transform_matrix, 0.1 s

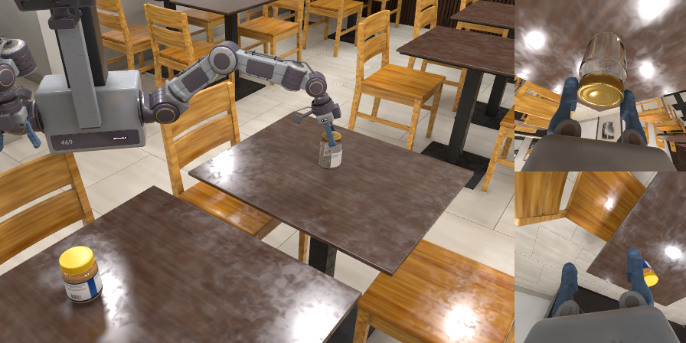R 344 -129 1022, 0 0 -100, 0 100 0, 72. L 217 725 896, 12 33 -94, -95 32 0, 61. Base. Camera 1436 287 1591, -83 14 -54, 17 99 0
right matrix: -1.000 0.000 0.001 0.344 0.000 1.000 0.001 -0.129 -0.001 0.001 -1.000 1.022; gripper: 0.072
left matrix: -0.300 -0.947 0.118 0.217 -0.886 0.322 0.332 0.725 -0.353 -0.005 -0.936 0.896; gripper: 0.061
base: 0.000 0.000 0.000

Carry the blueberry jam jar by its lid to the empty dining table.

right matrix: -1.000 0.000 0.001 0.345 0.000 1.000 0.000 -0.129 -0.001 0.000 -1.000 1.022
left matrix: -0.272 -0.956 0.109 0.201 -0.892 0.293 0.343 0.743 -0.360 -0.004 -0.933 0.866; gripper: 0.046
